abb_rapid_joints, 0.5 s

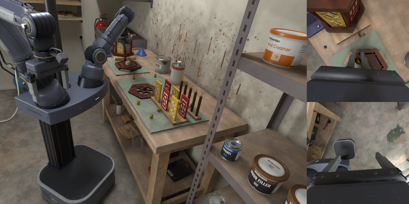R joints 9 -7 4 102 -20 84 -4, 329 -330 1187, 0 0 -100, 0 -100 0, 110. L joints 68 29 -58 81 48 50 -30, -82 743 1026, -9 33 -94, 97 26 0, 15. Torso joints 577. Base. Camera 897 -729 1546, -35 79 -51, 89 45 10
T_ROB_R: MoveAbsJ [9.2,-6.9,3.5,101.7,-19.6,83.6,-3.7], vmax, fine, tool0;
T_ROB_R: g_MoveTo 110.0;
T_ROB_L: MoveAbsJ [68.3,28.7,-58.3,81.1,47.7,49.6,-30.3], vmax, fine, tool0;
T_ROB_L: g_MoveTo 14.7;
Set_torso [576.9];
Set_base [0.0,0.0,0.0];

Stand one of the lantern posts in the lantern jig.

T_ROB_L: MoveAbsJ [68.6,29.0,-58.0,81.1,48.0,49.3,-30.4], vmax, fine, tool0;
T_ROB_L: g_MoveTo 29.7;
